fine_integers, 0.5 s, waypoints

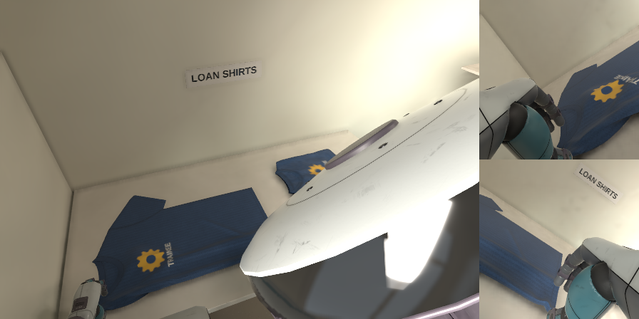R 489 -191 85, 35 0 -94, 94 -1 35, 40, tips 21 28 153, 30 88 155, 6 88 155. L 491 409 86, 35 -1 -94, -94 1 -35, 40, tips 21 -28 153, 30 -89 155, 6 -89 155. Base. Camera -43 155 959, 74 -26 -62, -34 -94 -1
48850,-19134,8510,20330,20166,3711,3966,2069,2810,15336,2979,8811,15486,597,8822,15461,49132,40895,8619,-20230,20395,-3734,4033,2119,-2787,15318,3035,-8859,15479,586,-8860,15470,0,0,0

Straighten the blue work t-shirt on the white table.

52005,-19172,12297,20659,20682,2966,4550,2136,2584,15336,2983,9053,15488,593,9063,15465,52496,40726,12166,-20653,20808,-3004,4547,2106,-2570,15315,2944,-9036,15478,583,-9102,15474,15,-4,-1
